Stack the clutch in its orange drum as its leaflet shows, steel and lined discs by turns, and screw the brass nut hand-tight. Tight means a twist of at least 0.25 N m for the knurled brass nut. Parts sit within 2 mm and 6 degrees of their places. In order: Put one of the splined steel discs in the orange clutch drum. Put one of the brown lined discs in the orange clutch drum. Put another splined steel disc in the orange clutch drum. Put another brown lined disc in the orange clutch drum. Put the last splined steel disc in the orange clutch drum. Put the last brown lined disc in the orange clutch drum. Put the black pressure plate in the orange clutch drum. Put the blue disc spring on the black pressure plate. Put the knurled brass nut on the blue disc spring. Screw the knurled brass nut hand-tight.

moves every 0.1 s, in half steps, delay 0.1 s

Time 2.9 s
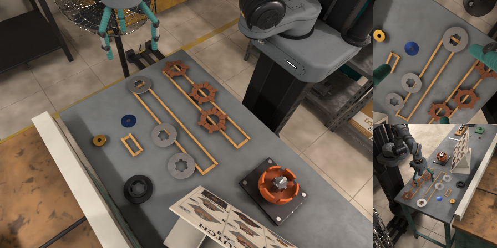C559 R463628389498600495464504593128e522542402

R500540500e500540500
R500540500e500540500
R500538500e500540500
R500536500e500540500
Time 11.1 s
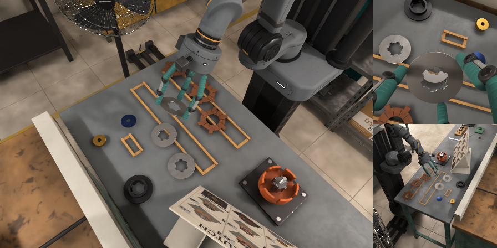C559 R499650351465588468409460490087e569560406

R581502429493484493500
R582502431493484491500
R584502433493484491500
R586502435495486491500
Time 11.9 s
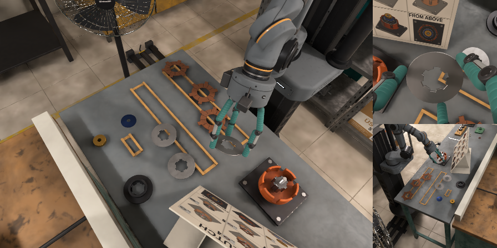C559 R535652323483589458409469472087e576559399

R592510450522486487500
R589512454528488490500
R584514459531490492500
R576518464533492495500
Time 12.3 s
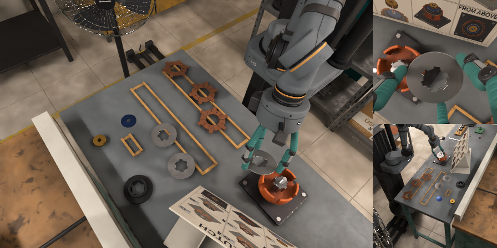C559 R555654312495596473410484459087e577559383

R567520469531492494500
R550524477525494497500
R532526486516496498500
R517516494
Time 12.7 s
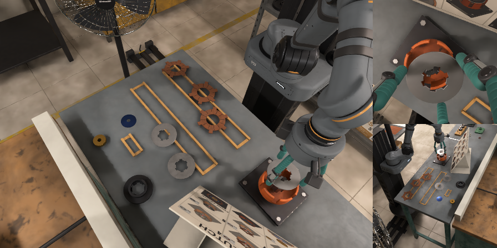C559 R569659305499600497412498452087e580564362

hold
R500498500500500500500
hold
hold
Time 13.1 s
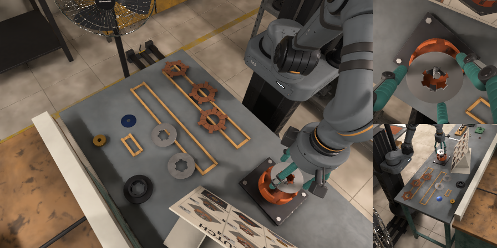C559 R571661304500600500413500451087e580565359

hold
R500498502
R498504502
R496516499
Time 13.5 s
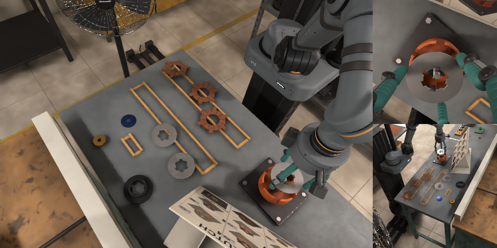C559 R572661304500600500413500451087e580565359

R494528499498498498500
R494534499
R496532499
R498524500
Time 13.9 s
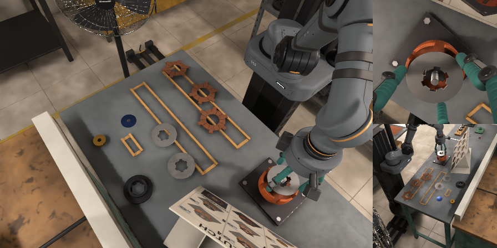C559 R571667304501600500413500450087e579566357

R500516500
R500510502
R500508502
hold
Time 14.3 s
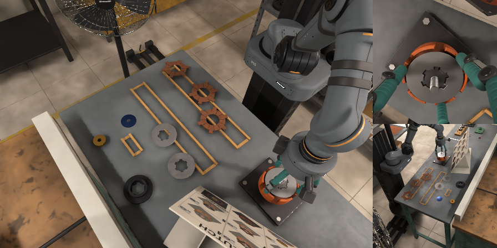C559 R570670304501600500413500450087e579567355

hold
R498508502
R498510502498500500514
R498510502498500500509
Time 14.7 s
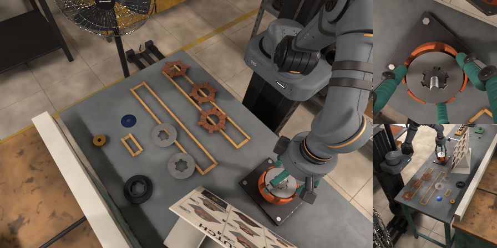C559 R570670304500600500413500450087e579567355

hold
hold
hold
hold
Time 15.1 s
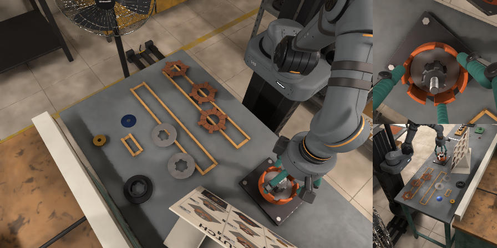C559 R570671304500600499413500451095e579567355

hold
R492484501500498500500
R484464502498498500500
R464460501485494504500
R443468500473490508500
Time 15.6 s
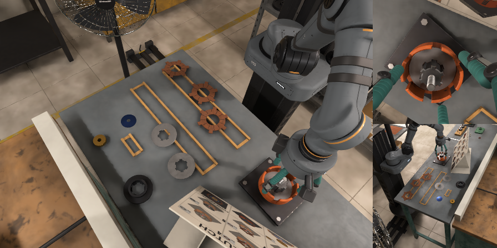C559 R569667304500600499414500450096e578566357

R435478501468488512500e480476570
R433484501469488516528
R433488503473488518500
R433490505475488521500
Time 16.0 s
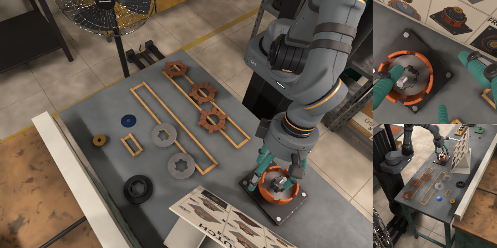C559 R555662304493597476419480445097e575561371

R426494508479486523500
R417494515482484526500
R412496526492482527500
R412498538504480527500
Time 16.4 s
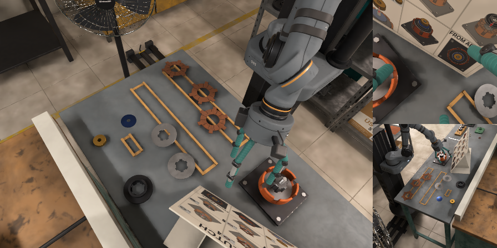C559 R539660306480589459431458441124e572559381

R422502552511478524500
R438504568515478522500
R458506585517478521500
R477508592520478517500
